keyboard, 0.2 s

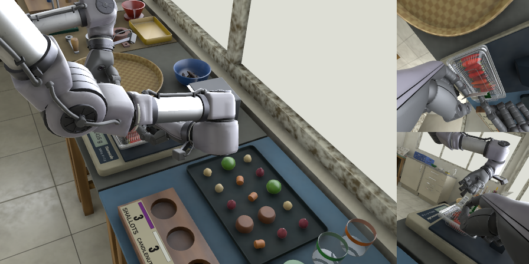R -84 638 692, -48 86 18, -56 -46 69, 0, tips 33 78 94, 27 111 121, 5 40 64, -11 37 59, -27 36 54. L -165 575 762, 48 26 -84, 48 -88 0, 4, tips 15 -33 124, 22 -61 125, 5 -44 74, -11 -40 66, -27 -38 60. Base. Camera 1432, 4 65 76, 100 -6 0

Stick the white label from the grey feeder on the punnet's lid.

L> w1
